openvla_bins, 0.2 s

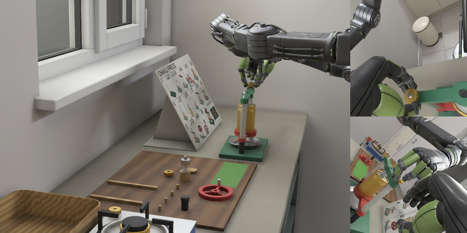R 297 -131 2035, -46 87 -20, -35 -38 -86, 30, tips 15 25 124, 21 69 125, 4 70 125, -12 70 122, -28 72 109. L 262 -114 1930, -1 96 26, -98 4 -17, 19, tips 16 -27 124, 24 -60 125, 7 -61 126, -10 -43 56, -22 -41 51. Base. Camera 588, 2 -97 -25

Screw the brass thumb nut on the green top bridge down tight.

128 128 128 128 128 128 81 128 128 128 128 128 128 128 128 128 128 128 128 128 128 128 128 128 127 129 129 128 11 127 129 128 128 128 128 128 129 127 128 128 128 128 128 128 128 128 128
